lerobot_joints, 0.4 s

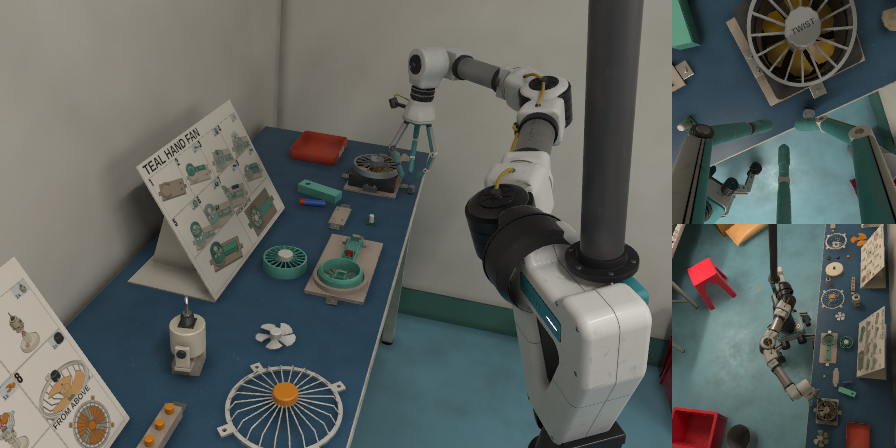R joints 80 130 -85 59 -69 86 -82, 44 -846 79, 1 1 -100, -98 -18 -1, 32, tips 0 -22 199, 19 11 199, -20 11 199. Torso joints 166. Base. Camera 547 600 760, -19 -85 -49, -98 17 8
{"j1.pos": 80.3, "j2.pos": 130.2, "j3.pos": -84.9, "j4.pos": 58.8, "j5.pos": -69.0, "j6.pos": 86.3, "j7.pos": -81.8, "grip.pos": 18, "thumb_x.pos": 0.0, "thumb_y.pos": -22.2, "thumb_z.pos": 199.2, "index_x.pos": 18.9, "index_y.pos": 11.2, "index_z.pos": 199.3, "middle_x.pos": -19.5, "middle_y.pos": 11.2, "middle_z.pos": 199.4, "t1.pos": 165.8, "forward.pos": 0.0, "left.pos": 0.0, "turn_left.pos": 0.0}

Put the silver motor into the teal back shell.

{"j1.pos": 81.6, "j2.pos": 125.8, "j3.pos": -88.7, "j4.pos": 47.8, "j5.pos": -68.2, "j6.pos": 85.7, "j7.pos": -82.8, "grip.pos": 18, "thumb_x.pos": 0.0, "thumb_y.pos": -21.8, "thumb_z.pos": 199.3, "index_x.pos": 19.0, "index_y.pos": 10.6, "index_z.pos": 199.5, "middle_x.pos": -19.2, "middle_y.pos": 10.8, "middle_z.pos": 199.0, "t1.pos": 165.8, "forward.pos": 0.0, "left.pos": 0.2, "turn_left.pos": 0.0}
